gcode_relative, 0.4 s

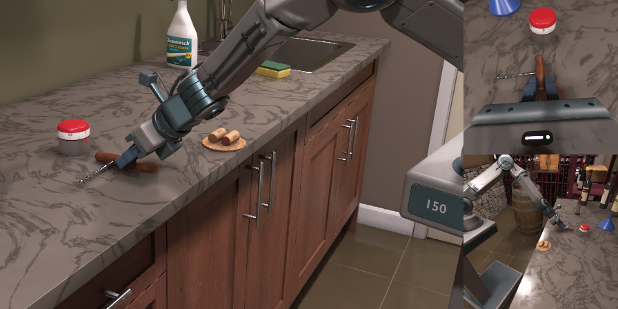R 385 -580 20, 14 -71 -69, -98 -20 0, 18. Camera 1057 193 452, -73 -57 -38, -63 78 4

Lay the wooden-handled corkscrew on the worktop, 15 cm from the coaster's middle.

G91 G1 X-10.4 Y1.0 Z26.8 A0.0 B0.0 C0.0 S0.3
